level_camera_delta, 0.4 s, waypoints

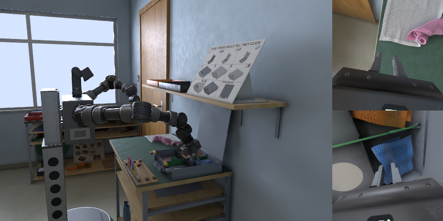R 185 543 1369, 39 91 15, 85 -42 33, 20. L -214 462 2023, 24 97 5, 34 -4 -94, 30. Base. Camera 1381, 0 17 99, 100 -1 0

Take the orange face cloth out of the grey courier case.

R501495501496500507500 L500500500
